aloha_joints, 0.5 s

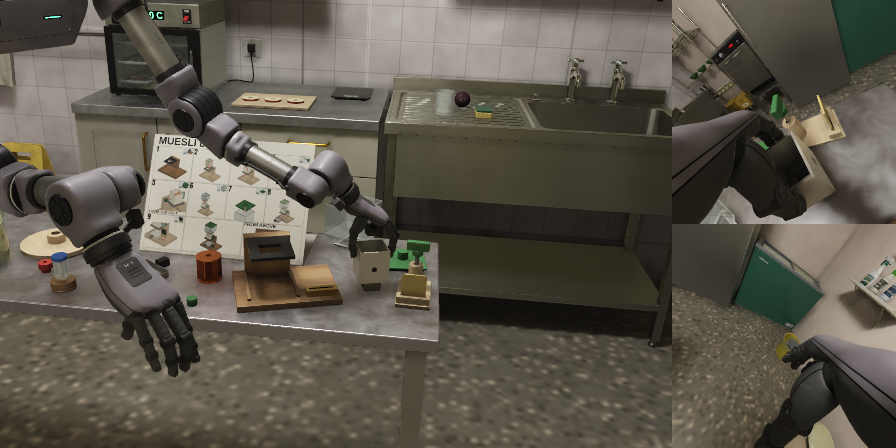R joints 17 -8 85 -8 -66 1, 583 -217 227, 0 0 -100, 100 0 0, 96, tips 15 -12 123, 26 105 124, 5 106 125, -16 106 122, -40 102 103. L joints 22 14 45 -16 -39 50, 553 477 93, 0 0 -100, -74 -67 0, 68, tips 15 -6 124, 24 -90 125, 5 -89 125, -11 -40 66, -27 -38 59. Torso joints 657. Base. Camera 1203 -779 756, -47 79 -39, 85 52 3
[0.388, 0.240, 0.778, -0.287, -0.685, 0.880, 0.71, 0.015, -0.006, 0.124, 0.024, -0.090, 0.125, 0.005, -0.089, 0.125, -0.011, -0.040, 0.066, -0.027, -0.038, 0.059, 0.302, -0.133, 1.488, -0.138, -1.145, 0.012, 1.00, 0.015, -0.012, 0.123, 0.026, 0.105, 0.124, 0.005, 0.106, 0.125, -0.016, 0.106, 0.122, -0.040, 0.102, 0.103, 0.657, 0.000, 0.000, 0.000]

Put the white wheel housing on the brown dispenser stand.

[0.388, 0.241, 0.779, -0.287, -0.685, 0.880, 0.51, 0.018, -0.049, 0.115, 0.022, -0.066, 0.123, 0.005, -0.067, 0.121, -0.011, -0.040, 0.060, -0.027, -0.038, 0.054, 0.303, -0.133, 1.488, -0.138, -1.145, 0.012, 1.00, 0.015, -0.012, 0.123, 0.026, 0.105, 0.124, 0.005, 0.106, 0.125, -0.016, 0.106, 0.122, -0.040, 0.102, 0.103, 0.657, 0.000, 0.000, 0.000]
